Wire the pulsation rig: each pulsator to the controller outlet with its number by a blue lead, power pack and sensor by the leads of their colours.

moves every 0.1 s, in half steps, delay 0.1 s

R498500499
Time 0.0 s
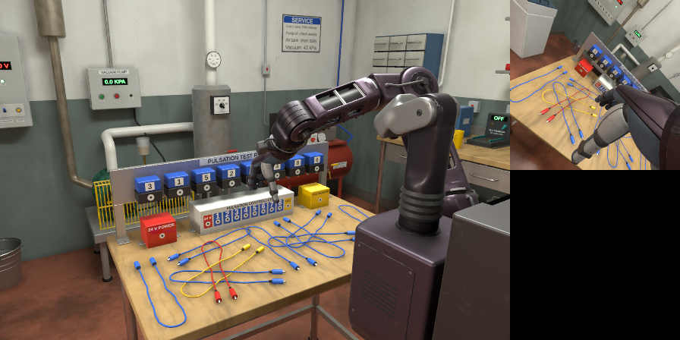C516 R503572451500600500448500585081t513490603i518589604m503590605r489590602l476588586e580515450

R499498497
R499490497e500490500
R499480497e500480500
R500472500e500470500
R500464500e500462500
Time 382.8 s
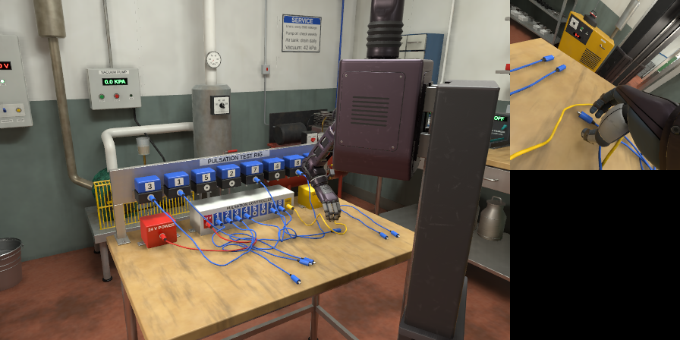C516 R571635560514599497533493406028t513519604i518560605m503560605r489560603l477562591e578542550

R501504494
R500500497
hold
hold
R500500497
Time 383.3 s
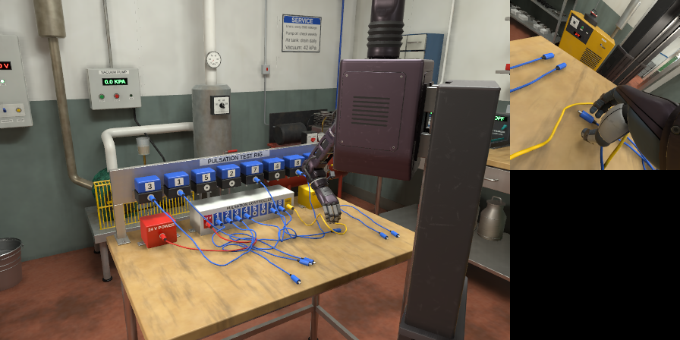C516 R571636560514599498533493406028t513519604i518560605m503560605r489560603l477562591e578543550

R503502493500502503500
R503508488499504506500
R506518478498506514500
R508528470494508519500
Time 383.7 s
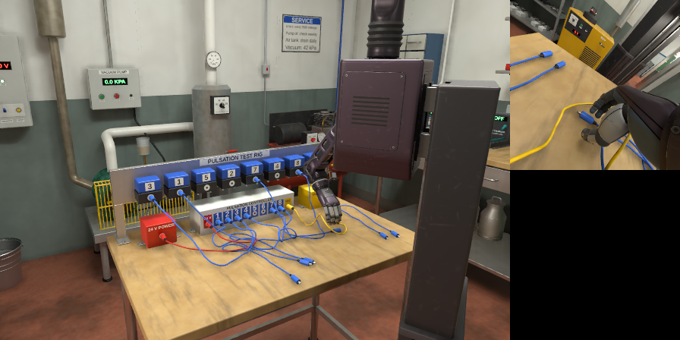C516 R571638558509600496531494405028t513519604i518560605m503560605r489560603l477562591e580543550

R508530474496506515500
R506528481498504511500
R503520488
R501512494
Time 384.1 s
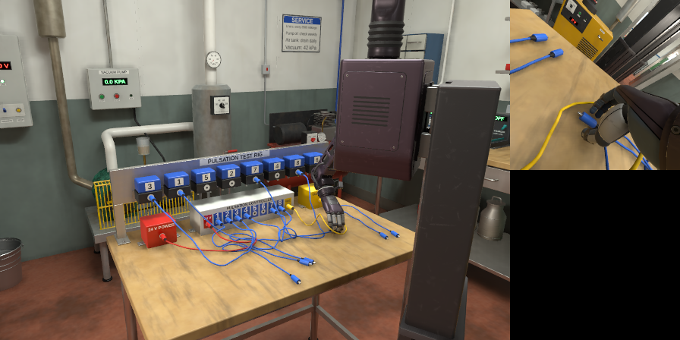C516 R572644554500600494529494404028t513519604i518560605m503560605r489560603l477562591e582547548

hold
hold
Rt499503501i500495500m500495500r500494500l500495500
hold
Rt500504501i500494500m500495500r500494499l500495500
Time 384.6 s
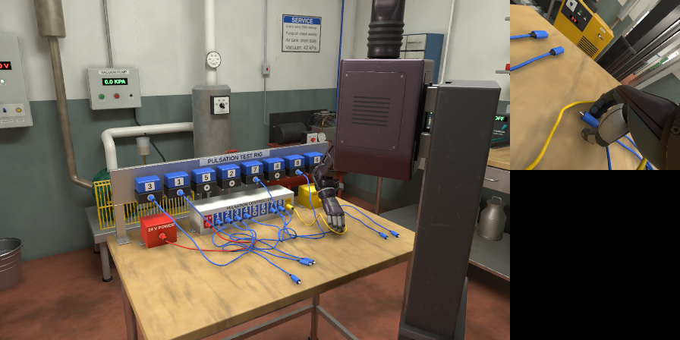C516 R572644554500600494528495404023t513520605i518556606m503556605r489556603l477558591e582547548

Rt500505500i500494500m500495500r500494499l500495500
Rt500506500i500494500m500495500r500494500l500495500
Rt500507500i500494500m500495500l500495500
Rt499508499i500494500m500495500r501495500l500496500
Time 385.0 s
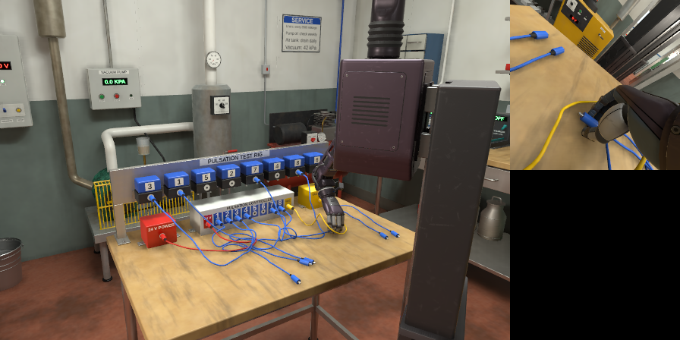C516 R572644554500600495528495404017t513521605i518550606m503551605r489550602l477553591e582547548

Rt499510499i500494500m500495500r500494500l500496500
Rt500506499i500495500m500494500r500494500l500496500
Rt500509498i499496498m500498499r500495500l500493500
Rt501516495i499493496m500497497
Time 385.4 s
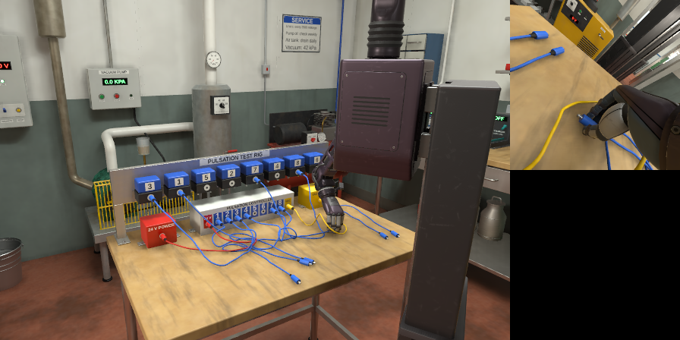C516 R572644554500600495528495404011t513523606i518546607m503547607r489543603l477548591e582547548

Rt502523492i499490495m501496497r501497499
Rt502525491i499488495m501494497r501497498l500496500
Rt502523492
hold
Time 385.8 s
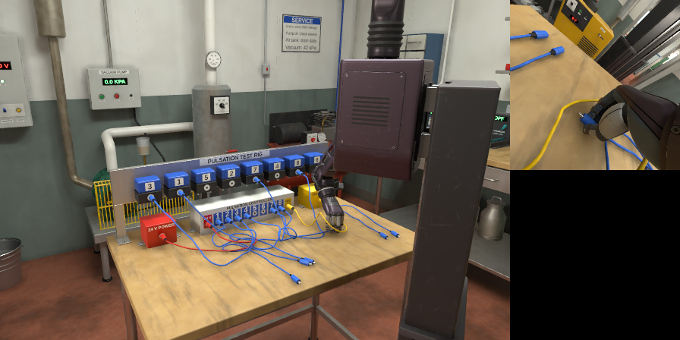C516 R572644554500600494528495404009t513526605i517547606m504547605r490542602l477542592e582547548

Rr500498499
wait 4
R501502494
R501500494
R499494496
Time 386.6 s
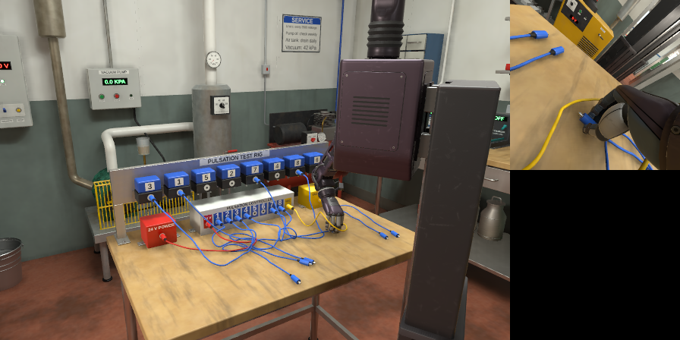C516 R572644554500600494529495404009t514526605i517547606m504547605r489541602l477541592e582547548

R499482496502498499500
R496468495504492499500
R491456494510480503500
R487446492515466504500e522438516
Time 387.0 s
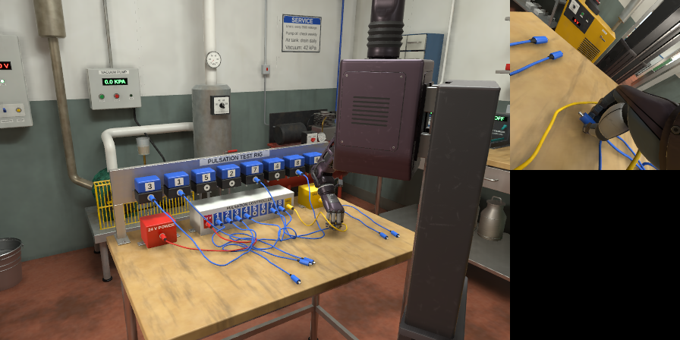C516 R571637553499600499538500408008t514526605i517547606m504547605r489541602l477541592e586540550

R483442490522454506500e531438512
R477442489524446510500e542448504
R476440490528440514500
R476442490527436517500
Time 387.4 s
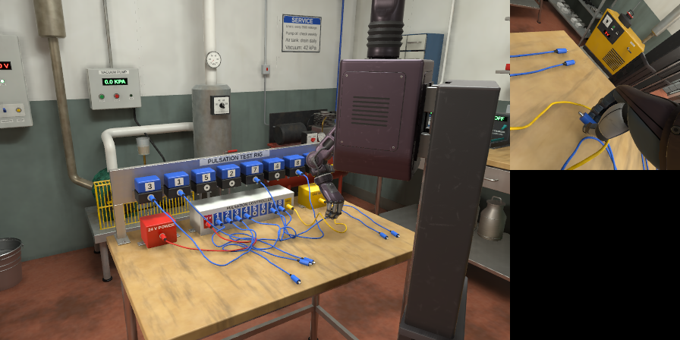C516 R567626552490599514567517427008t514526605i517547606m504547605r489541602l477541592e594528552

R474444494521436519500
R469448505517436517500
R459454522513434515500
R448462538510432510500
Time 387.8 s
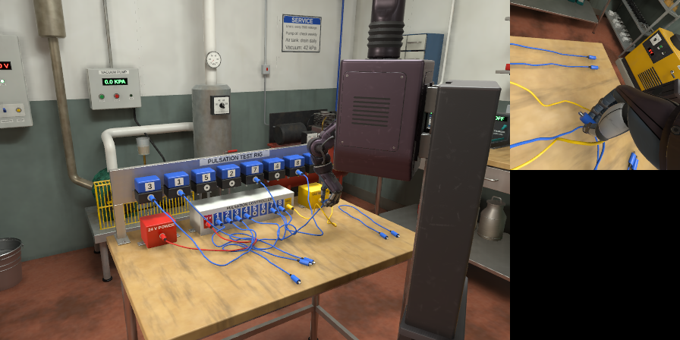C516 R560615554469594517589535469008t514526605i517547606m504547605r490541601l477541592e601524550

R442470552506432505500
R433474561506432501500
R431476565506434501500e461494511
R434476565506436501500e458490511
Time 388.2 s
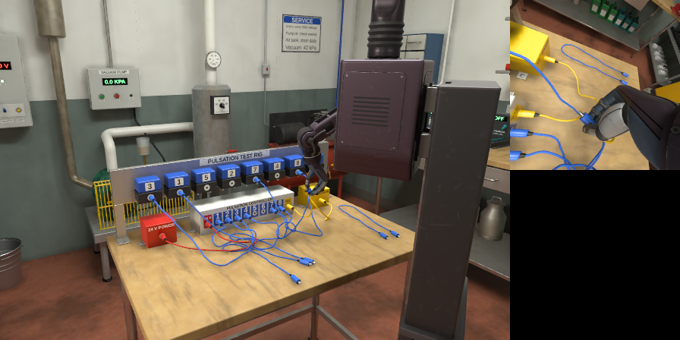C516 R546609566462592503591537516008t514526605i517547606m504547606r490541601l477541592e595523552

R441480562504446502500
R452488552503460500500
R463494541503476500500
R477498529503488500500
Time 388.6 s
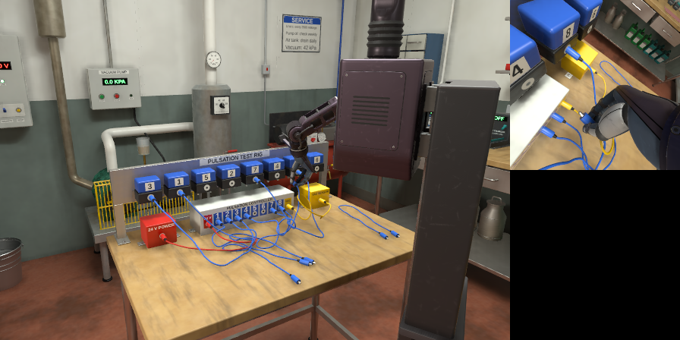C516 R535607578462592493582537545008t514526605i517547606m504547606r490541601l477541592e587522554

R489498518
R495498506
R498498501
hold
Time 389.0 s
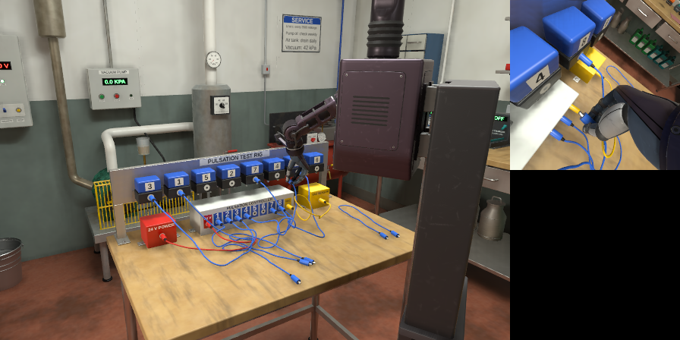C516 R534607581462592493581537545008t514526605i517547606m504547606r490541601l477541592e585522554

hold
hold
R497500502497498500500
R494500512496496498500
R487500527492492496500
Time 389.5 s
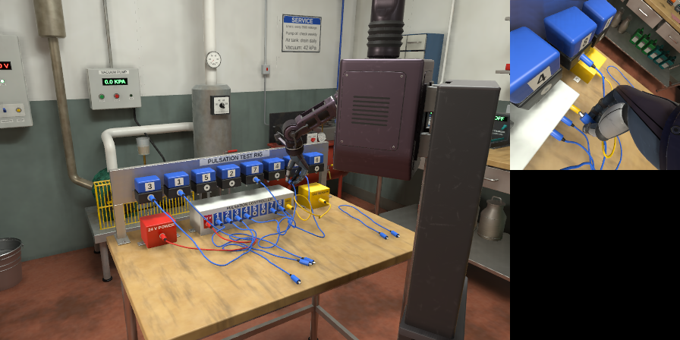C516 R533607582463592491581537546008t514526605i517547606m504547606r490541601l477541592e584522554

R481500538489490495500
R477500546488488494500
R476500545488488494500
R478498538491490494500
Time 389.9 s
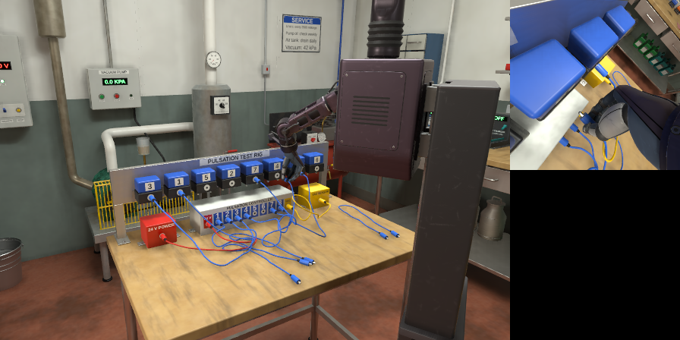C516 R529607591468592480578538549008t514526605i517547606m504547606r490541601l477541592e574524554

R484498529495494496500
R490498520497496500500
R492498513500498500500
R496498508
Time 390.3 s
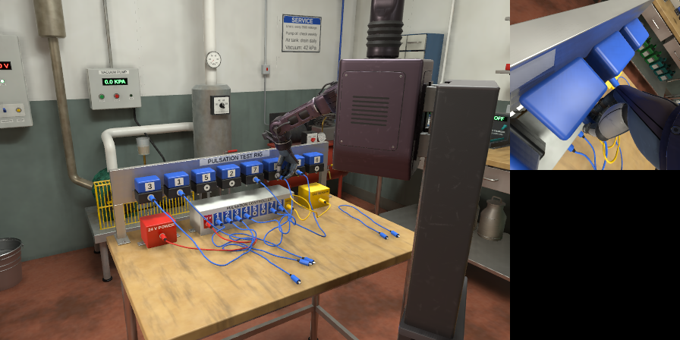C516 R526607596470592476577538551008t514526605i517547606m504547606r490541601l477541592e567527553

R495498504
R497498502
hold
hold
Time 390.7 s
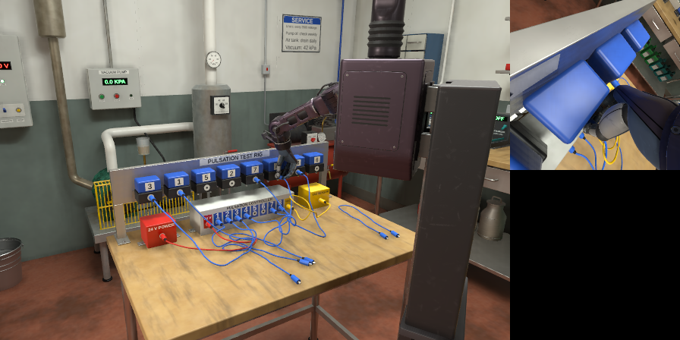C516 R526607596470592476577538551008t513526605i517547606m504548606r490541601l477541592e566528553

R497498502504500502500t503531486i499481492m500491496r501498499
Rt505540478i499476488m500488494r501497499
R495496504504500502500t506540477
R494496505504502502500t506540477i497475488
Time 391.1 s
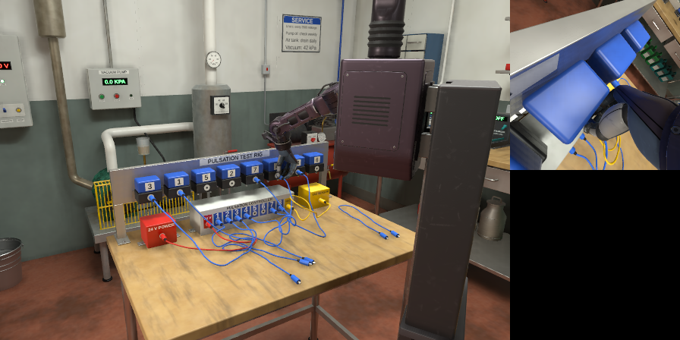C516 R526607596469593478577538552008t512527605i518547606m502548606r490541602l477541592e566527553

R491496509505502504500t506540477m502487494
R489494513
R489494515t506540477i498473487m502486493l500499500
R486494518
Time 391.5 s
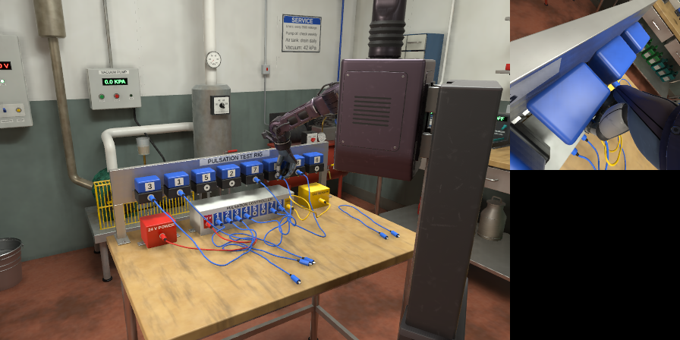C516 R526607597468593479577538552007t511528605i517548607m502548606r490541602l477540592e566528553

R483494517
R483494517t508541477
R486496515
R487496517
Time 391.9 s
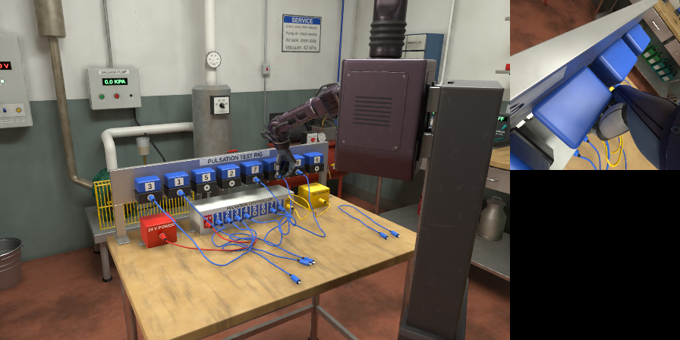C516 R525607598468593479577538551007t510527605i517547607m500547606r490541602l477540592e563529552

R489496518
hold
R493498510
R498498501
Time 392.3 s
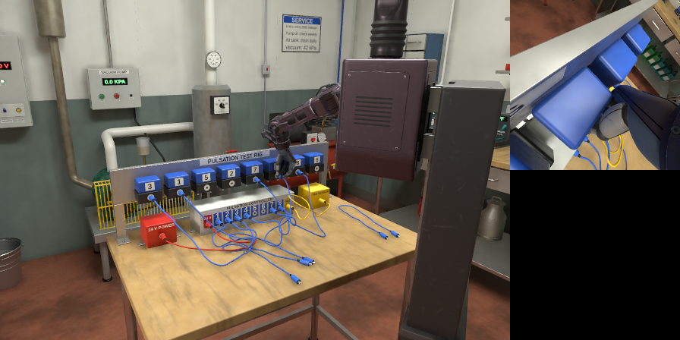C516 R525607598468593480577538551007t510527605i517547607m500547606r490541602l477540592e564529552

R503500493499498498500
R505500486498498497500
R505500486
hold
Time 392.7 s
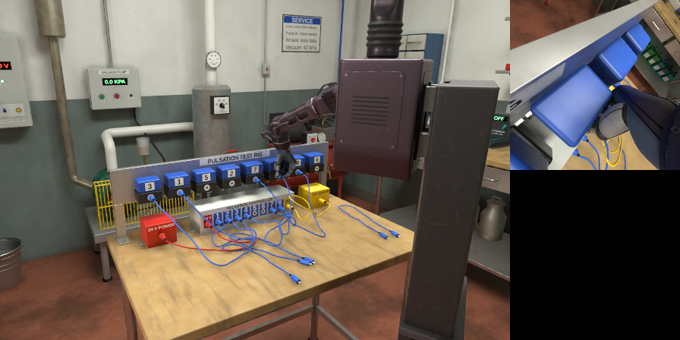C516 R525607598469593479577538551007t513527605i518547607m500547606r490540602l477540592e567527553

hold
R501496494500500500500
hold
hold
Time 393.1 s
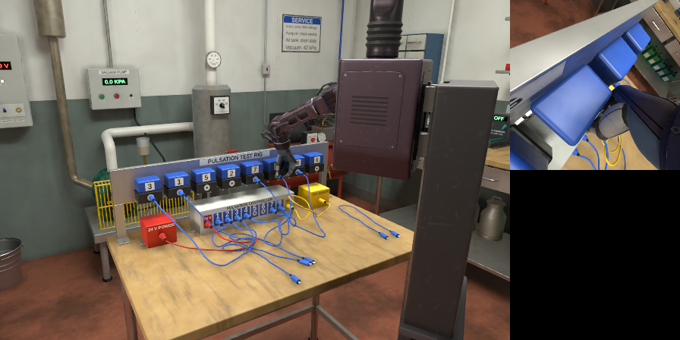C516 R525607598469593479577538551007t513528605i518548607m500547606r490540602l477540592e567527553

hold
R502498496
hold
hold
hold
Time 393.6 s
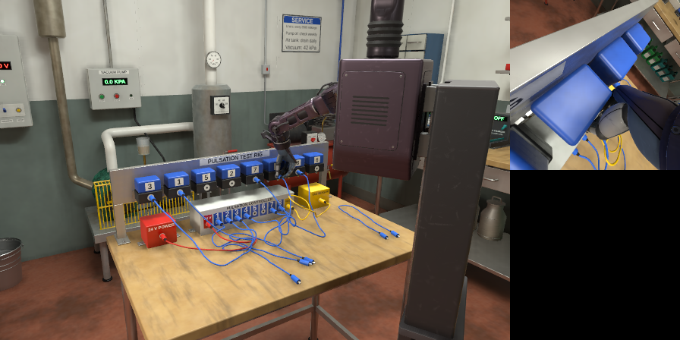C516 R525607598469593479577538551007t513528605i518548607m500547606r490540602l477540592e566527553

R500498497
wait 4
Rt502525490i498484494m503492497r500498499
Rt500502500i500498500m500499500r500499500
Rt500498500i501502500m499502500r500502500l500502500
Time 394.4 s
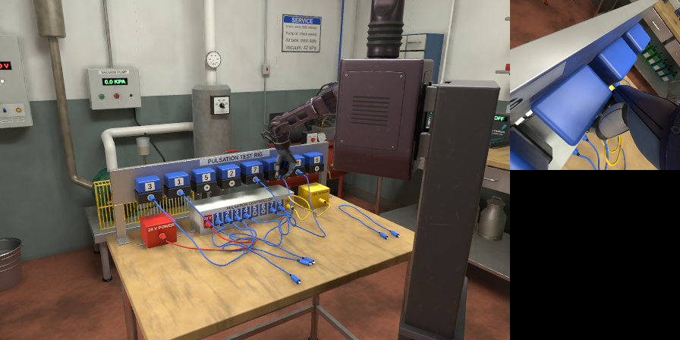C516 R525607598469593479577538551008t513527605i516548607m501547607r490540602l477540592e566527553

R502498496t500497500i501504500m499504499r500505500l499505500
Rt500493499i500512500m499509499r500514501l500510500
Rt500489499i500514498m500512499r499517502l499518501
Rt500493499i500508498m501509499r500512501
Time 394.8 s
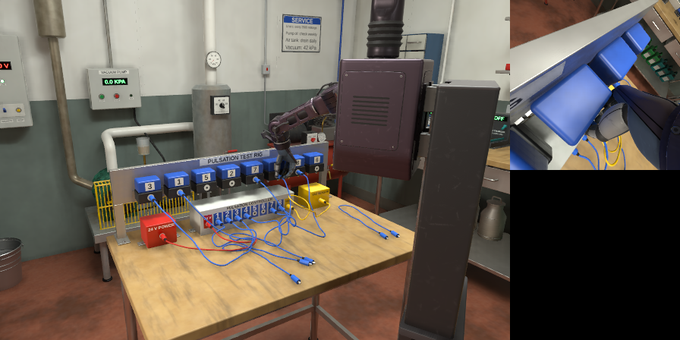C516 R525607598469593479577538551021t513521605i518556607m500554606r490548602l476547592e566527553

Rt500499499m502503499r500506499l500509500
Rt500502500i500499500m503500500r500504499l501505499
hold
R502498496t500501500i500499500
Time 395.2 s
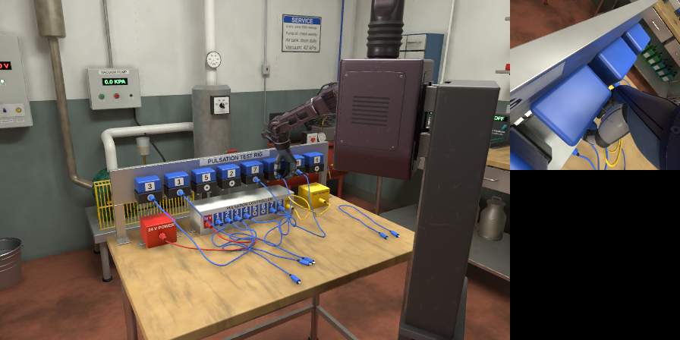C516 R525607598469593479577538551030t513518604i518561605m502560605r490558602l477560592e566527553

R504496492i500499500
R510490490499500498500
R516480488
R521474478500502500500
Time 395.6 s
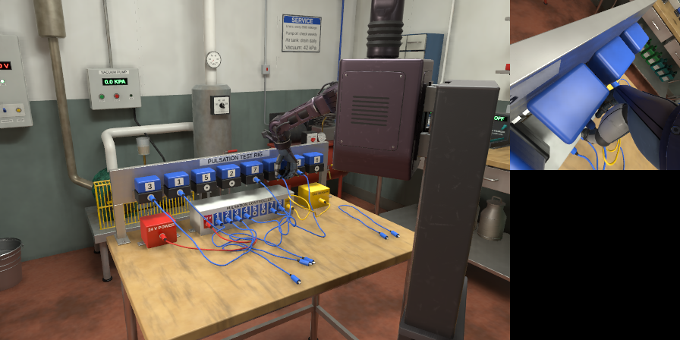C516 R526606597469593478577538551029t513519604i518560606m503560605r489560602l477561592e569526553

R527470463500510500500
R531476448502520499500
R527490436505534496500
R522504428505548494500
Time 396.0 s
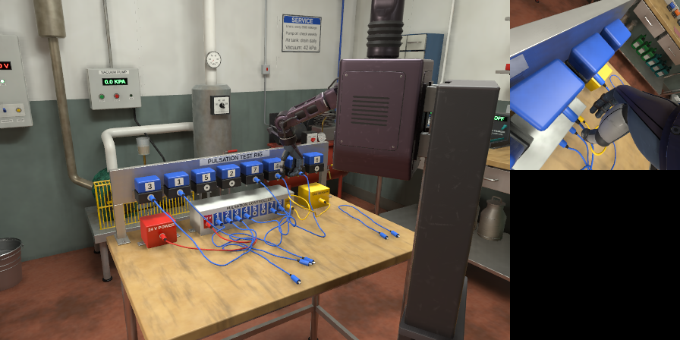C516 R532601589468593483582537543029t513519604i518560606m503560605r489560602l477561592e580521554

R516516427504562492500e503494500
R513524429505568489500e486496501
R508524430503570488500e478506501
R510526429502572489500e480510500
